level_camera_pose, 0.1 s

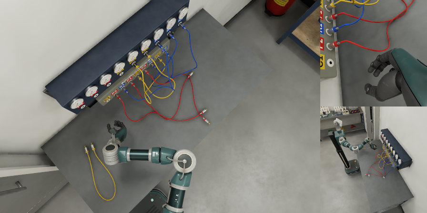R -251 1159 169, -61 56 56, 79 53 31, 24, tips 16 27 124, 24 67 126, 6 65 124, -10 40 66, -22 39 60. Base. Camera 1322, 0 97 22, 100 0 0
R437790292439556556579553531024t500500500i500500500m500500500r500500500l500500500 B500500500

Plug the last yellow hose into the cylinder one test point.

R430793285452575545588537531024l500501500
